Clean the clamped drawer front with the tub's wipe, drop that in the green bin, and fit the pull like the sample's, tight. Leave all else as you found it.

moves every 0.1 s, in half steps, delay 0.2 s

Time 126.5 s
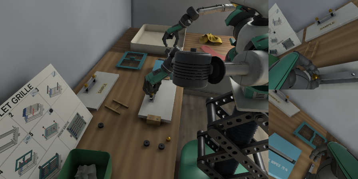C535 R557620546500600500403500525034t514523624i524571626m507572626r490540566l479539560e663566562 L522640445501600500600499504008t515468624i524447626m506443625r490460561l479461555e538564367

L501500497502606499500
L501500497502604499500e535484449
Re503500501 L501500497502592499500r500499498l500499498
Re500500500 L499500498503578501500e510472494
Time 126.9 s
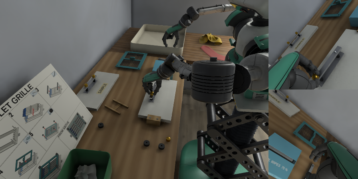C535 R557620546500600500403500525034t514523624i524571626m507572626r490540566l479539560e664566562 L522641445502600499575498433008t515468624i524447626m506443625r490459558l479460553e546562350

L499500498503568501500
L497498499501564502500e499526494
L497498499503568501500e493566492
L497498499503574501500e491578496
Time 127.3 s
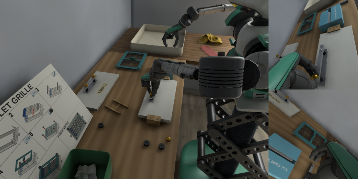C535 R557620546500600500403500525034t514523624i524571626m507572626r490540566l479539560e663566562 L522641445501600499529499404008t515468624i524447626m506443625r490458556l478459551e549558347

L497498499503580501500
L497498499502590499500
L497496502502602499500
L497496502503608501500
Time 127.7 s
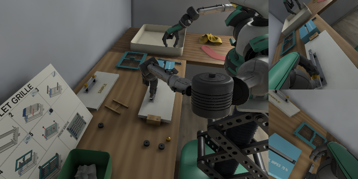C535 R557620545500600500403500525034t514523624i524571626m507572626r490540566l479539560e663566562 L522641444501600499475499403008t515468624i524447626m506443625r490458556l478459551e546571347

L497496502503608501500e464514587
L497496502502608499500
L498496504502608499500e473500598
L498496504503608501500e477486598
